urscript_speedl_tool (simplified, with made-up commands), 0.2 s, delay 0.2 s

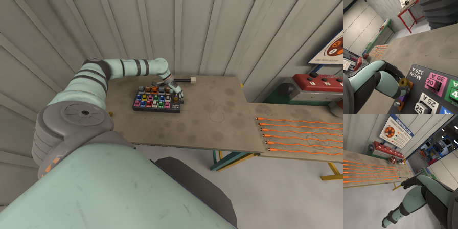R 587 201 -57, 0 100 0, 87 0 50, 81, tips 13 -10 103, 18 89 104, 3 90 105. L 16 528 478, 0 100 0, -89 0 45, 18, tips 14 -24 104, 18 -56 105, 3 -54 105. Base. Camera 599, -1 83 56, 100 2 0

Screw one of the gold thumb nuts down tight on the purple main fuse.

right: speedl(in_tool([0.000, 0.000, 0.000, 0.00, 0.00, 0.00]), a=5)
right: rq_move(0)
right: set_thumb([0.000, 0.000, 0.000])
right: set_index([0.000, 0.000, 0.000])
right: set_middle([0.000, 0.000, 0.000])
left: speedl(in_tool([0.004, 0.000, 0.000, 0.00, -0.01, 1.92]), a=5)
left: rq_move(243)
left: set_thumb([0.000, 0.000, 0.000])
left: set_index([0.000, 0.000, 0.000])
left: set_middle([0.000, 0.000, 0.000])
set_base([0.000, 0.000, 0.00])
